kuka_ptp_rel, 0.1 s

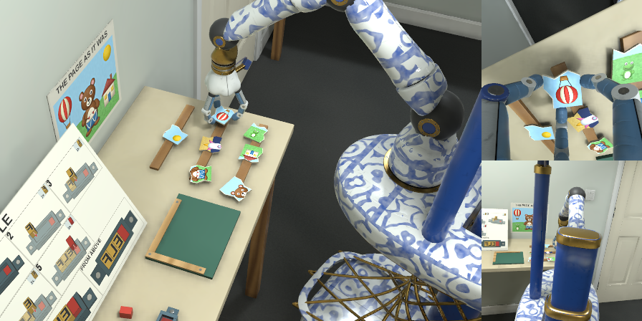R joints -8 43 7 90 -7 47 -129, 563 118 38, 0 0 -100, -84 54 0, 55, tips 0 -37 146, 31 18 147, -30 17 146. Torso joints 503. Camera -217 1093 1164, 41 -56 -72, -78 -63 5

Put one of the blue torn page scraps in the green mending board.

PTP_REL {A1 0.03, A2 -0.13, A3 0.04, A4 -0.06, A5 0.00, A6 0.20, A7 0.00}
GRIP(40.2)
